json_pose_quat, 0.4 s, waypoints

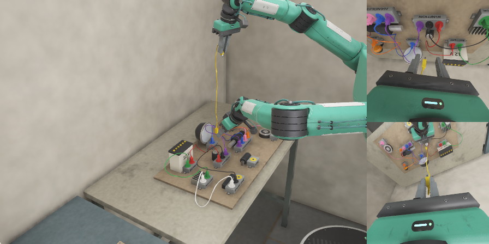R 695 49 1410, 22 -14 -97, 56 83 0, 11. L 692 57 1027, 51 -30 -80, 50 86 0, 42. Base. Camera 468 1297 1740, 28 -84 -46, -96 -29 -6
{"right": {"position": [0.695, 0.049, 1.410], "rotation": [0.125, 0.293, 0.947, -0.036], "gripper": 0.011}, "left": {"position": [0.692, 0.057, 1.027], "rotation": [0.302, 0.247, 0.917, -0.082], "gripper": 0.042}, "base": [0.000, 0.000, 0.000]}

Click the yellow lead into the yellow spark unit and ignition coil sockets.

{"right": {"gripper": 0.000}, "left": {"position": [0.716, 0.037, 1.028], "rotation": [0.299, 0.245, 0.919, -0.080]}}
